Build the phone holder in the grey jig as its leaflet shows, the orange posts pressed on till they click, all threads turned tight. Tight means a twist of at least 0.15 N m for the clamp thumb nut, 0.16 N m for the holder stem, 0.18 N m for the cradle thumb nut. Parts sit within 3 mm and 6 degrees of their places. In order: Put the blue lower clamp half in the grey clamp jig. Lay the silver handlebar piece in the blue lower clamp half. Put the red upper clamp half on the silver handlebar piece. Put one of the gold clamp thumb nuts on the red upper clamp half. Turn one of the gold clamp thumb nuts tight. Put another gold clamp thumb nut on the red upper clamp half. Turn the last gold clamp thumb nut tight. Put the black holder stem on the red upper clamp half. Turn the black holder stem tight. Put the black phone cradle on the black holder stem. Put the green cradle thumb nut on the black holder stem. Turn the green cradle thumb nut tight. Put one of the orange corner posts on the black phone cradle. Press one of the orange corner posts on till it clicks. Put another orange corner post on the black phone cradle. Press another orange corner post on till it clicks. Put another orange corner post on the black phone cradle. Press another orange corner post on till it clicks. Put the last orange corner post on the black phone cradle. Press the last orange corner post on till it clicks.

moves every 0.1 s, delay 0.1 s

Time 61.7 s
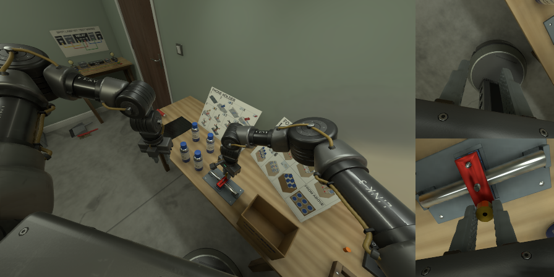C546 R525667344501600500440500580021e567568312 L452625337501600500599499490039e396533332

R500500500500541500500
R500500500500554501500
R500500499500557501500
R500500499500557500500
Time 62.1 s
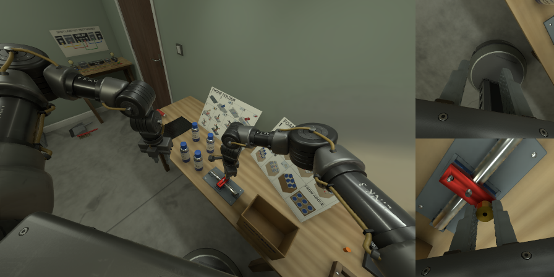C546 R525667344500600500508500600021e569573311 L452625337501600500599499490039e396533332

R500501499500558500500e501508498
R500501499500557500500e502504498
R500501499500557500500e499502500
R499501498500558500500e499499500
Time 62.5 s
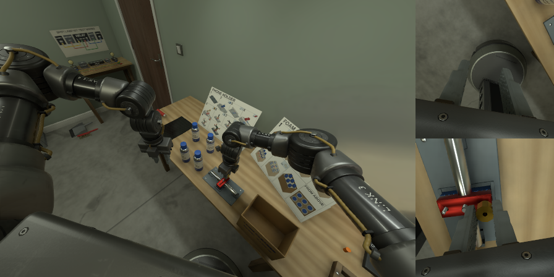C546 R525667344500600500581500559021e570575311 L452625337501600500599499490039e396533332

R499501498500558500500
R499501498500558500500e499502500
R499501498500558500500e500498500
R499501498500557500500e500499500
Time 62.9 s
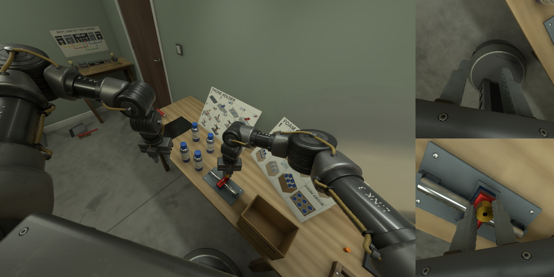C546 R525667344500600500597500476021e570575310 L452625337501600500599499490039e396533332

R498501498500557500500e500501499
R498501498500557500500e498500500
R498501498500557500500e498500500
R498501498500558500500e500501499
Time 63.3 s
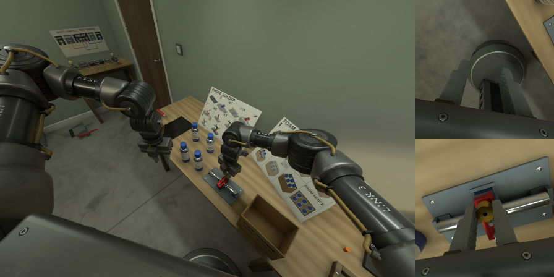C546 R525667344501600500544500410021e569575311 L452625337501600500599499490039e396533332

R498501498500557501500e500501500
R498501498500558501500e500502500
R498501499500558501500e500501500
R498501499500558500500e500500499
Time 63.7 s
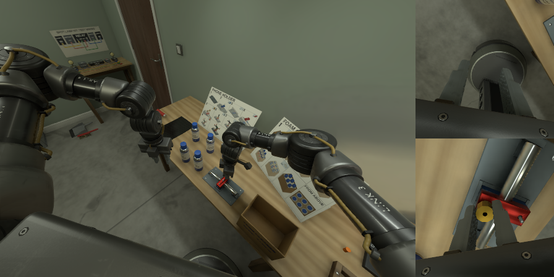C546 R525667344501600500461500408021e569576311 L452625337501600500599499490039e396533332

R498501499500557500500e500500499
R498501499501557501500e502500500
R499501499501558501500e501500501
R499501499500558500500
